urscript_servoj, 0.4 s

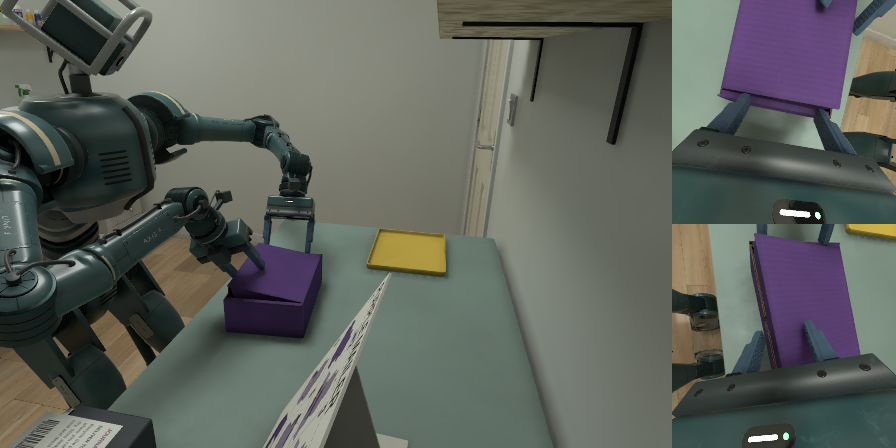R joints 58 45 -70 129 60 -66 -21, 387 -42 96, 28 52 -81, 93 7 37, 55. L joints 79 53 -90 111 98 -55 -33, 428 108 83, 5 -55 -83, -100 -8 0, 90. Torso joints 375. Base. Camera 742 -850 523, -19 92 -35, 98 21 2
servoj([1.0167, 0.7886, -1.2240, 2.2533, 1.0479, -1.1558, -0.3651]) # right
rq_move(127) # right
servoj([1.3731, 0.9330, -1.5721, 1.9448, 1.7131, -0.9534, -0.5812]) # left
rq_move(46) # left
set_torso([0.375])
set_base([0.000, 0.000, 0.0000])

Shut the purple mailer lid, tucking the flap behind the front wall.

servoj([0.9669, 0.7862, -1.2545, 2.2184, 0.9953, -1.1095, -0.3890]) # right
rq_move(128) # right
servoj([1.3639, 0.9218, -1.5861, 1.9332, 1.6980, -0.9537, -0.5793]) # left
rq_move(45) # left
set_base([0.000, 0.000, -0.0002])
